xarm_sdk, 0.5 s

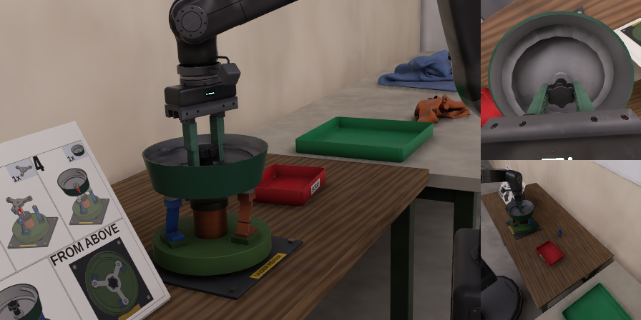R 560 99 180, 0 0 -100, 54 84 0, 39. Base. Camera 174 1063 465, 31 -91 -27, -95 -31 -6
arm.set_servo_cartesian([559.7, 98.6, 179.7, -179.9, 0.0, 147.5])
arm.set_gripper_position(298)
base.move(0.0, 0.0, 0.0)

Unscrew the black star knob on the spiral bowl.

arm.set_servo_cartesian([559.8, 98.5, 180.0, -179.9, -0.1, 211.5])
arm.set_gripper_position(1)
base.move(0.0, 0.2, 0.0)
